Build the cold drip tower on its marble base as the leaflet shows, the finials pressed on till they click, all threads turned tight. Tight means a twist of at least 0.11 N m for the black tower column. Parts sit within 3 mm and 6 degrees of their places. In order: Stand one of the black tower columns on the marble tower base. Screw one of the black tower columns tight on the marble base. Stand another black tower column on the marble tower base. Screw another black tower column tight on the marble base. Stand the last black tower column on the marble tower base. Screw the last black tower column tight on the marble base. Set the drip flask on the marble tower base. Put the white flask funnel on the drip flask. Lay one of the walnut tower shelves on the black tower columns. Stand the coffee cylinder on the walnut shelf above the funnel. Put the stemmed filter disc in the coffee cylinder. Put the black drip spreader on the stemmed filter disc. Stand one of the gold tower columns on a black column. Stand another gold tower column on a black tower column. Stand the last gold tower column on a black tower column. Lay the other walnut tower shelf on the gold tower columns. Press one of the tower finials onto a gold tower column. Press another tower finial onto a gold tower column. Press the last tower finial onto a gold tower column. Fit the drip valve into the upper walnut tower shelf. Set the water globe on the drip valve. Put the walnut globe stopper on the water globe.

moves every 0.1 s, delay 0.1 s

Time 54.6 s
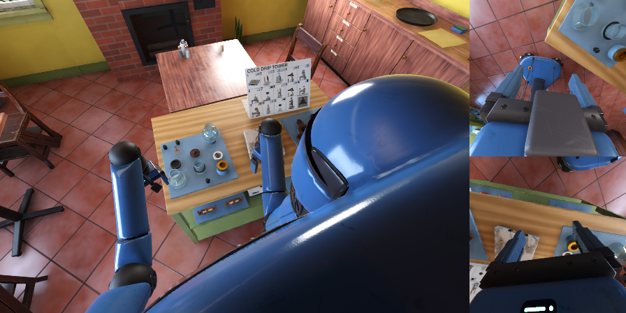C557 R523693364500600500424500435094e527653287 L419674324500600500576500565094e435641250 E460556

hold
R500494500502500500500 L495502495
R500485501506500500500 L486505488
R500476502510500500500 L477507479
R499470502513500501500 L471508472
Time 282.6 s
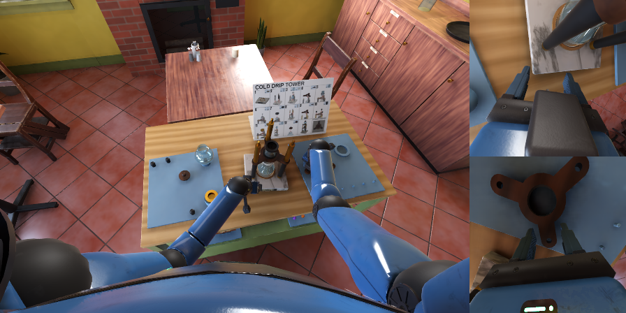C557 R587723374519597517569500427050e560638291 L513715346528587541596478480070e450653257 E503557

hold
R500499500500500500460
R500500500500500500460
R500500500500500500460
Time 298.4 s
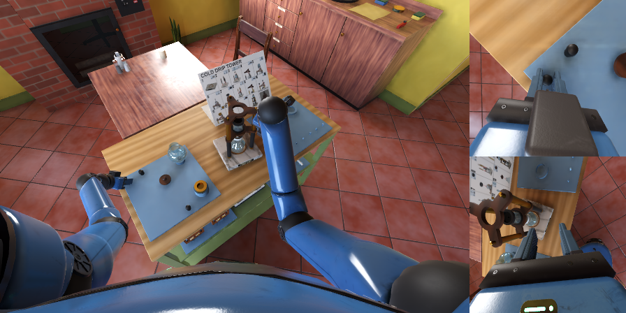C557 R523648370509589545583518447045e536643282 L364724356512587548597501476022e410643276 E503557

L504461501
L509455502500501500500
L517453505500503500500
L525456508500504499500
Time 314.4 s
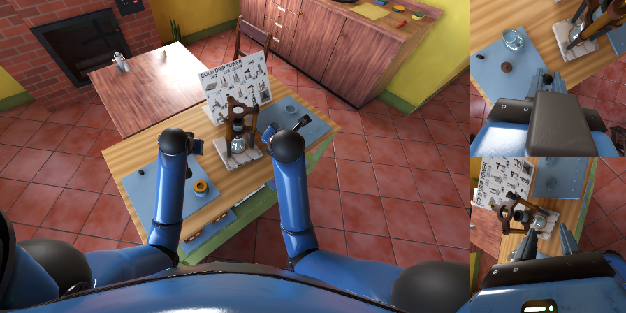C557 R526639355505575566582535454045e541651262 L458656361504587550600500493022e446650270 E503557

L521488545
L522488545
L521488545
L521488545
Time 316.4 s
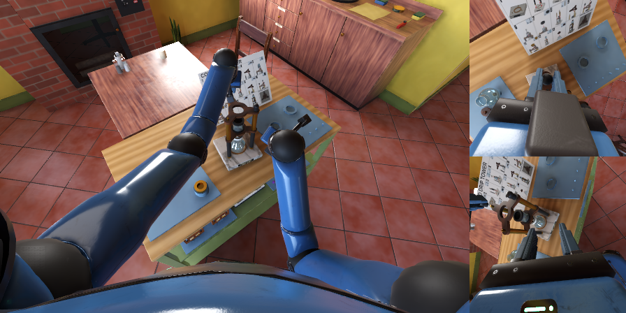C557 R526639355505575566582535454045e541651262 L488645425504587550600500493022e463608320 E503557

L500505499
L500504499
L500504500
L500504500
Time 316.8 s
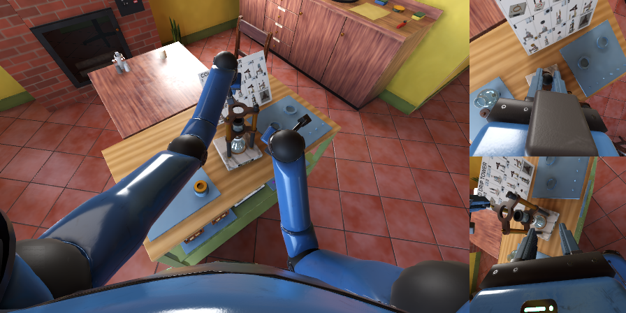C557 R526639355505575566582535454045e541651262 L488647425504586551600500493022e463609320 E503557

L500503500
L500504500
L499504500
L499505499
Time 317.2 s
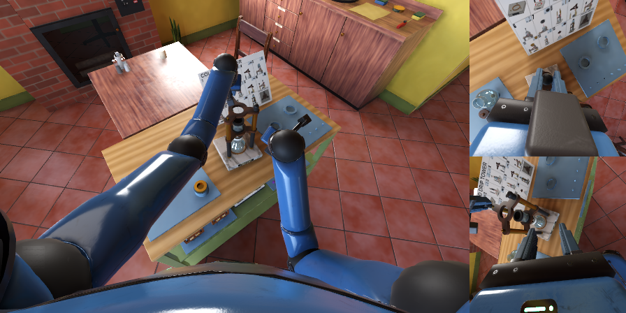C557 R526639355505575566582535454045e541651262 L488648425504586551600500493022e463610320 E503557

L500507500
L500504500
L500501500
hold
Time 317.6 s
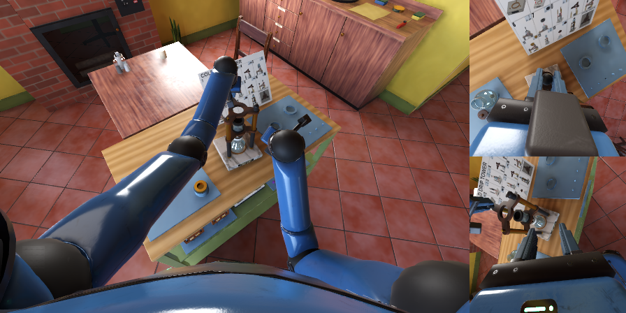C557 R526639355505575566582535454045e541651262 L487650425504586551600500493022e463610319 E503557

hold
L500505500
L500510500
L500514499
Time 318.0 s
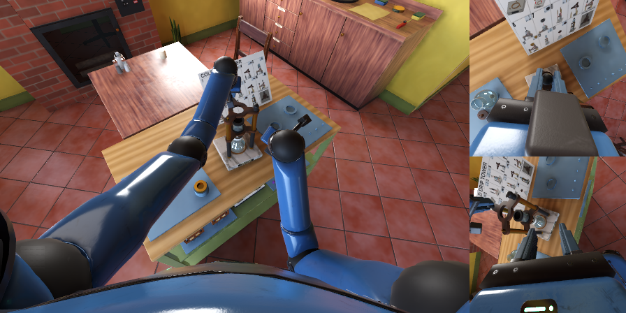C557 R526639355505575566582535454045e541651262 L487651426504586551600500493022e463610320 E503557

L500518499
L499521500
L499524500
L499523500
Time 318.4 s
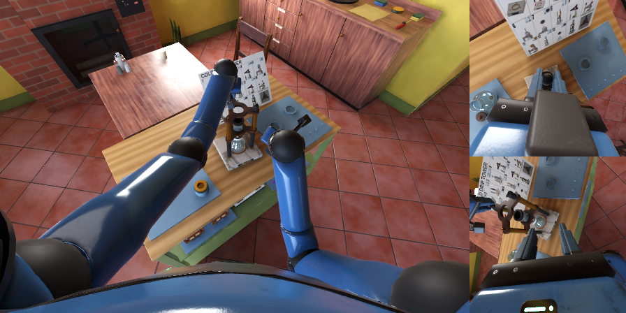C557 R526639355505575566582535454045e541651264 L488652427504585553600499493023e463611320 E503557

hold
L499514499
L499508499
L500502500
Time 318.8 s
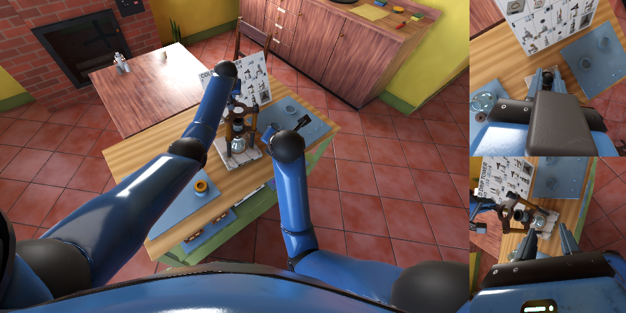C557 R526639355505575566582535454045e541651263 L488652427504585553600500493022e463611320 E503557

L500497500
L500495500
hold
L500496499
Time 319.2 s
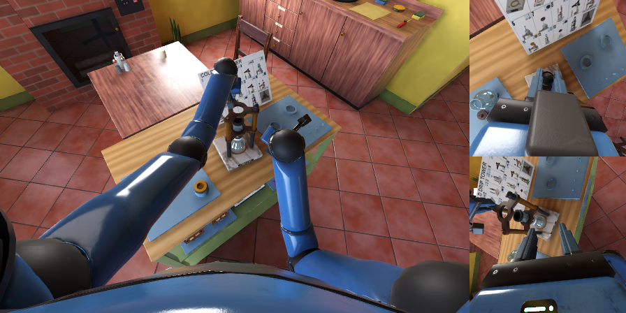C557 R526639355505575566582535454045e541651262 L487652425504586550600500493022e463610319 E503557

hold
hold
hold
L500499500500500500515
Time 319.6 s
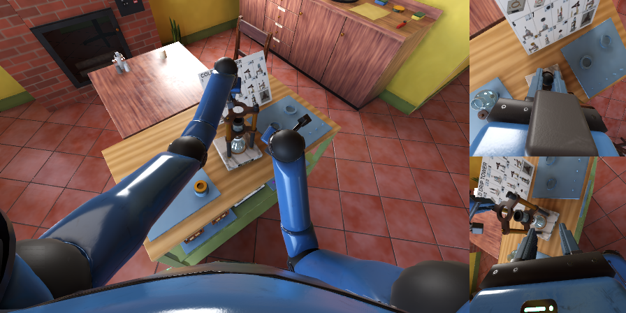C557 R526639355505575566582535454045e541651262 L487651425503586551600500493022e463610319 E503557

hold
hold
hold
hold
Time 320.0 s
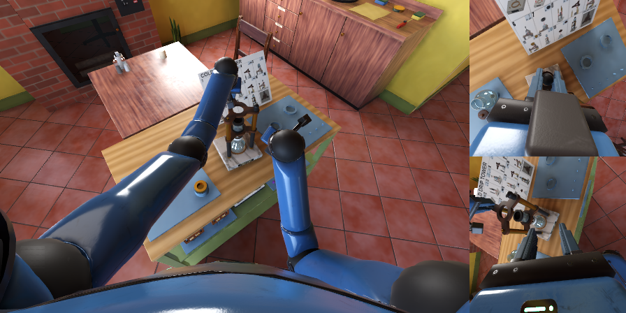C557 R526639355505575566582535454045e541651262 L487651425503586551600500493026e463610319 E503557

hold
L500495499
L500482499
L499471499
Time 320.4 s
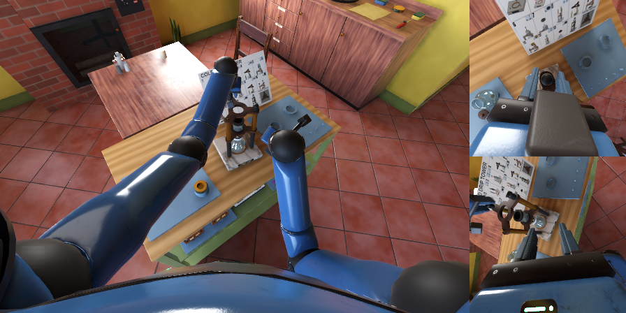C557 R526639355505575566582535454045e541651262 L487649425503586551600500493037e463610319 E503557

L495466497
L488472494499501500500
L478489489498501500500
L469507485497501500500
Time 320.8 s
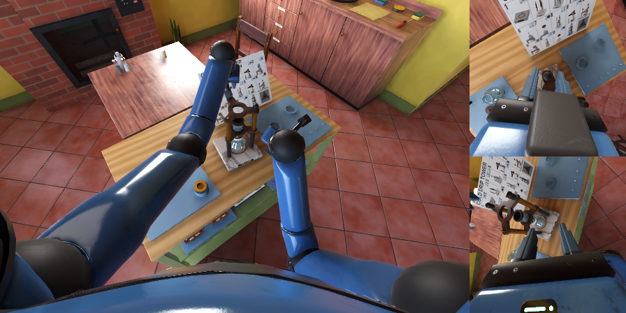C557 R526639355505575566582535454045e541651262 L484636423504586550600500492037e460611320 E503557

L463520482497502500500
L459527481497502501500
L459529480497502501500
L460528479497502501500
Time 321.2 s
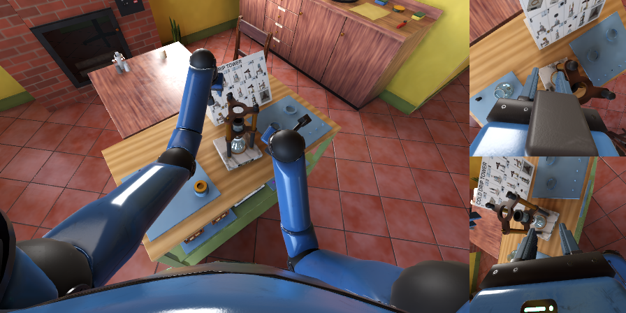C557 R526639355505575566582535454045e541651262 L469644416505588547599500490037e454620315 E503557

L460528479497502500500
L459528479497502500500
L459529479497501501500
L459529480497501501500
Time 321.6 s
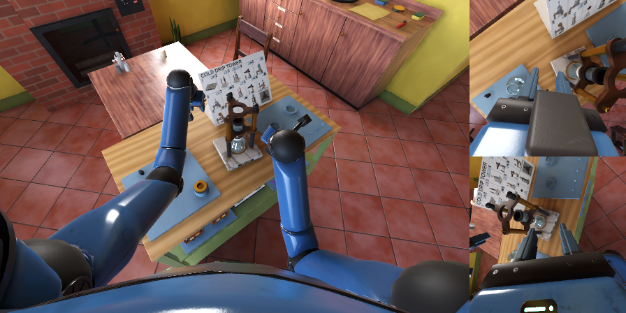C557 R526639355505575566582535454045e541651262 L449658405506591542599500486037e442632304 E503557

L459528480497502501500
L459528479497502501500
L460528479497502500500
L460528479497502500500
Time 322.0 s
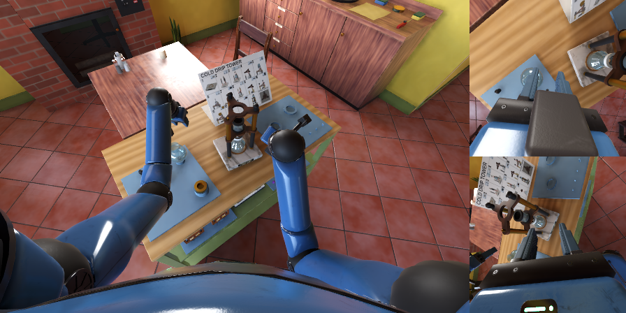C557 R526639355505575566582535454045e541651262 L431671396506592538599500484037e434638296 E503557

L459528479497501501500
L459528480497501501500
L459528480497502501500
L459528479498502501500
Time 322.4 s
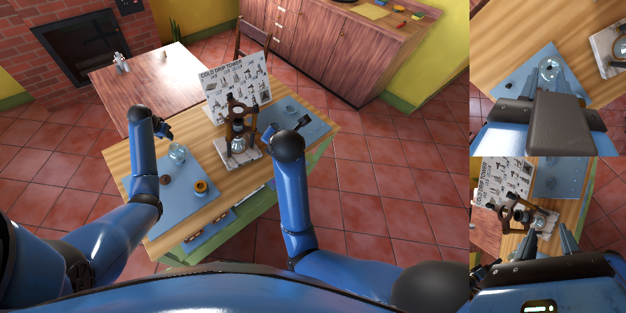C557 R526639355505575566582535454045e541651262 L415682388507594534598500481037e430640291 E503557

L459528479498502501500
L460528479497502501500
L459527480497501501500
L459527480497501501500
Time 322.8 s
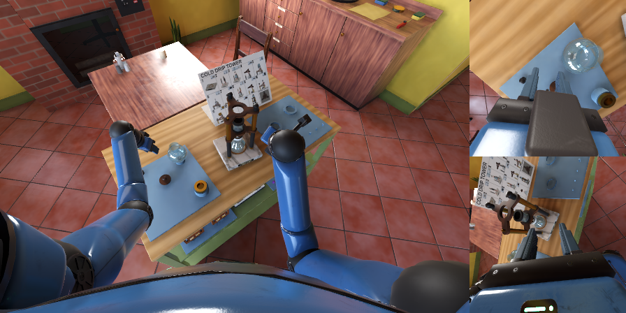C557 R526639355505575566582535454045e541651262 L394697377507595529597500478037e422642287 E503557

L460527480497502501500
L467527483
L479526489499501500500
L490521495
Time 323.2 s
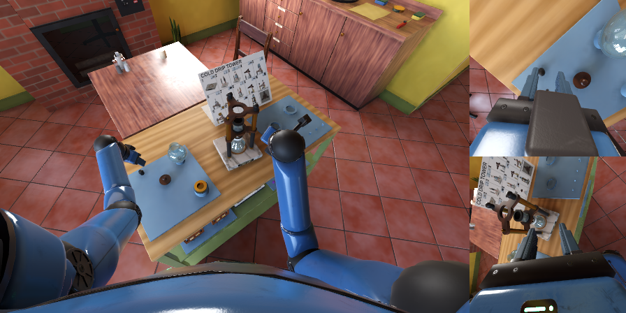C557 R526639355505575566582535454045e542651262 L378709369507596526597499476037e415639287 E503557

L497511498499500501500
hold
hold
hold
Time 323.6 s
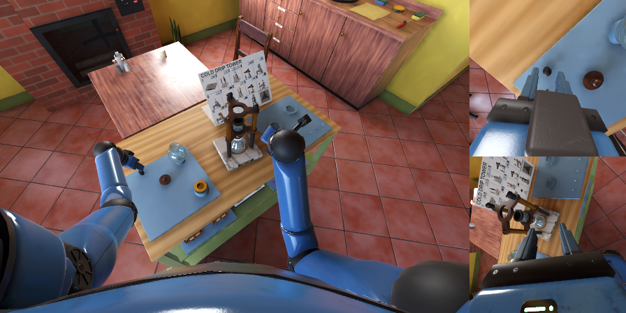C557 R526639355505575566582535454045e541651262 L377714368507597525597500475037e414639287 E503557

L500507500500500500503
L500515500
L500519500500499500500
L501520500
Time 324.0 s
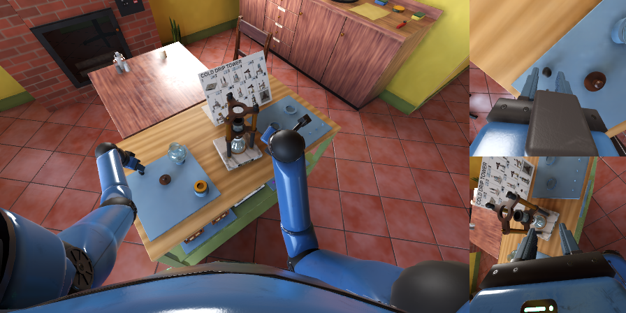C557 R526639355505575566582535454045e541651262 L377717369507597525597500475037e414638289 E503557

L501517501
L500512501
L500506499
hold
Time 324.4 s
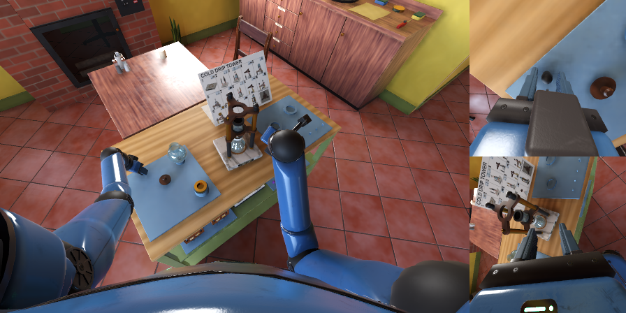C557 R526639355505575566582535454045e541651262 L377725369507597525597500476040e412635292 E503557

hold
hold
hold
L500500500500500501460
hold
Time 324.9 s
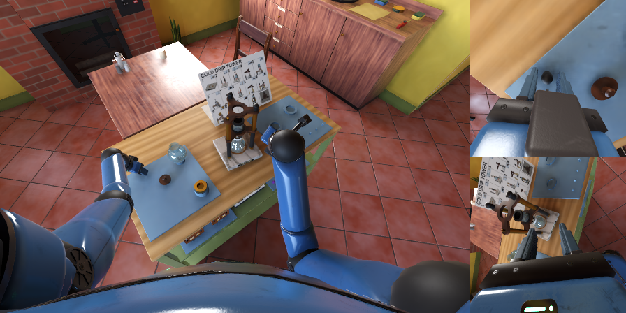C557 R526639355505575566582535454045e541651262 L377725368506597525597500476040e412635292 E503557

hold
L500499500
hold
hold
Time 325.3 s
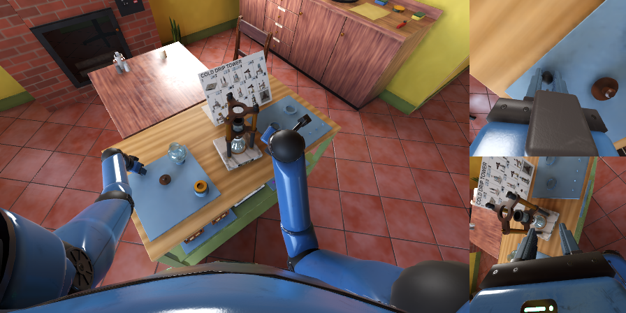C557 R526639355505575566582535454045e541651262 L377725369506597525597501476022e412635292 E503557

hold
hold
L501487500
L503473500
L512464502
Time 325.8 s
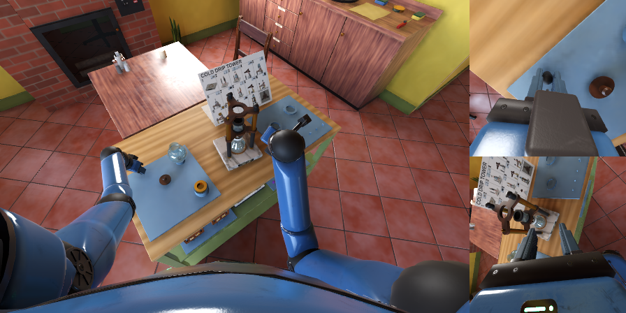C557 R526639355505575566582535454045e542651262 L377721369506597525597501476022e413636290 E503557

L523461504500501499500
L533464506500502499500
L540468508500502500500
L543471509500502500500
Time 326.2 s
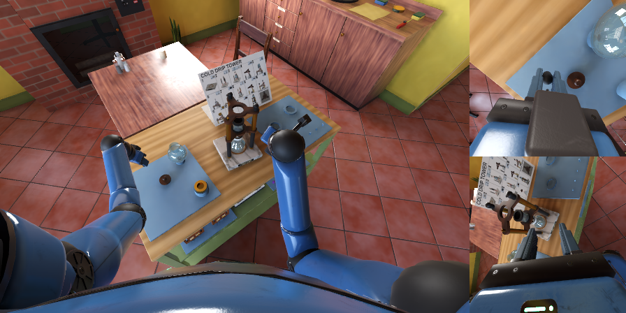C557 R526639355505575566582535454045e541651262 L388705371506597525597501474022e420642285 E503557

L544472509500502499500
L544472509500502499500
L543472508500502499500
L543472508500502499500
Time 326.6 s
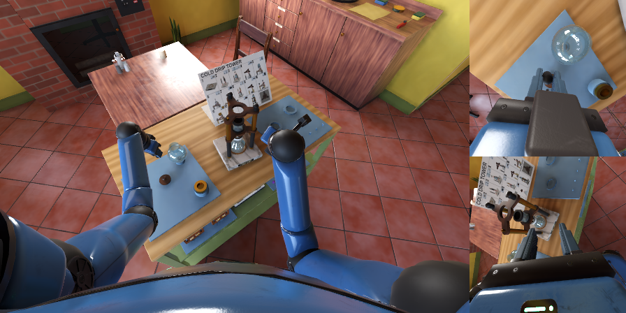C557 R526639355505575566582535454045e541651262 L408692375507596525596501472022e427644284 E503557

L543472509499502499500
L543472509499502499500
L543472509500503500500
L543472509
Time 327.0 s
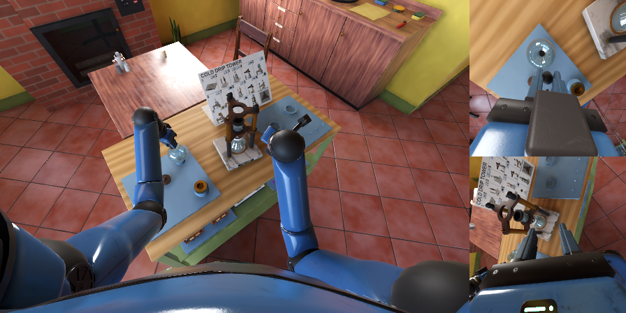C557 R526639355505575566582535454045e541651262 L429678380508597525595500468022e435642289 E503557

L542472508500502499500
L542471508500502499500
L543471508500502499500
L543472508500502500500
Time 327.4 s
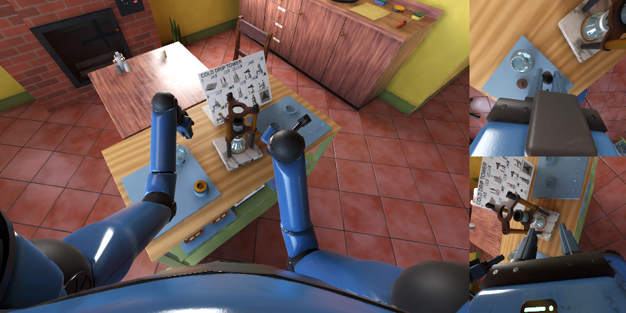C557 R526639355505575566582535454045e541651262 L446667383509596525594500466022e440640293 E503557

L543472508500502500500
L542472509500502499500
L542472509500502499500
L542472508500502500500
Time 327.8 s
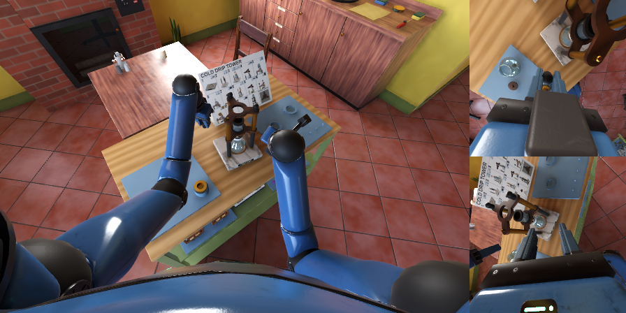C557 R526639355505575566582535454045e541651262 L465654387510596524593499463022e448634301 E503557

L541472508500502500500
L536476507500502500500
L530483505500502499500
L519497503
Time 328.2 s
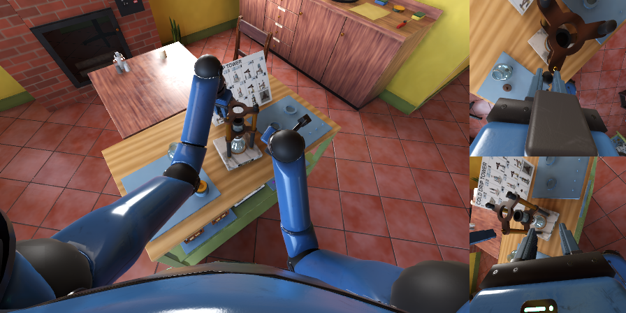C557 R526639355505575566582535454045e541651262 L482643391511597524592500460022e457626308 E503557

L510508502
L503508501
L500503500
hold
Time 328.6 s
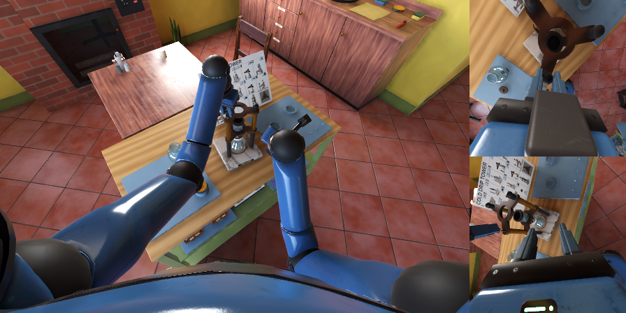C557 R526639355505575566582535454045e541651262 L486645391512596524592499460022e460624309 E503557

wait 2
L500502500500500501500
L500504500501500502500
L500504500
L500504500
